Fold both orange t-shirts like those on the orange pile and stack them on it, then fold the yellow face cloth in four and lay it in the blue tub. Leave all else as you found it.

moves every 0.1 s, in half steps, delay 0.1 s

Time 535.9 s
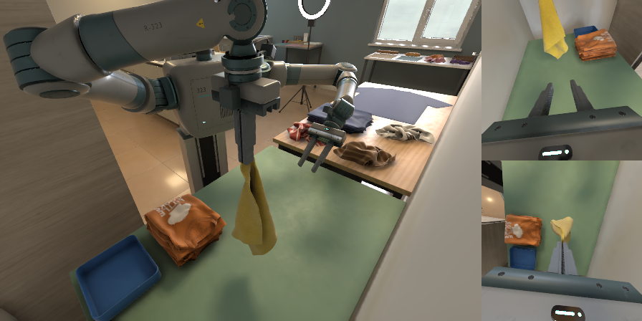C535 R501568349501600500572500431002e417516353 L555622412443557441428501569044e621571532

hold
hold
hold
hold
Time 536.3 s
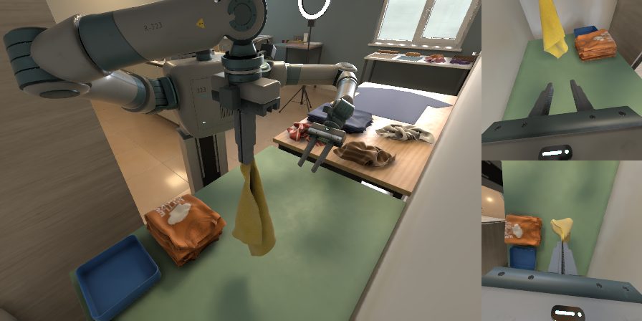C535 R501568349501600500572500431002e417516353 L555622412443557441428501569044e621571532

hold
hold
hold
hold
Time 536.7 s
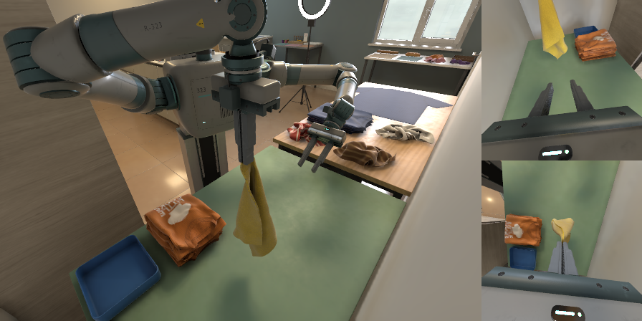C535 R501568349501600500572500431002e417516353 L555622412443557441428501569044e621571532

hold
R496498502500504500500 L494496497498498501486
R496498502500508500500 L491496491
R496498502500514500500 L485496485496496502500
R497498504500520500500 L482496480496496500500
R497498504500522500500 L480496477494494501500
